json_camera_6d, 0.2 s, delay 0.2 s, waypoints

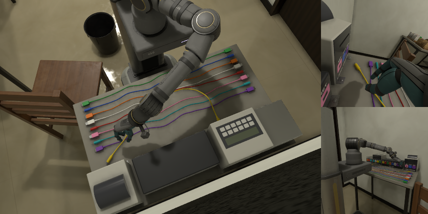R -137 125 932, 0 70 72, -99 -8 8, 7, tips 12 26 105, 13 54 106, 6 37 63. Base. Camera 974, -5 -35 -94
{"arm": {"position": [-0.137, 0.125, 0.932], "rotation": [-0.118, 0.712, -0.692, -0.993, -0.084, 0.083], "gripper": 0.007, "thumb": [0.012, 0.026, 0.105], "index": [0.013, 0.054, 0.106], "middle": [0.006, 0.037, 0.063]}, "base": [0.000, 0.000, 0.000]}

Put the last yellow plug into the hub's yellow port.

{"arm": {"position": [-0.135, 0.126, 0.943], "rotation": [-0.356, 0.576, -0.736, -0.922, -0.346, 0.175], "gripper": 0.008, "thumb": [0.012, 0.025, 0.105], "index": [0.013, 0.053, 0.106], "middle": [0.006, 0.037, 0.063]}, "base": [0.000, 0.000, 0.000]}
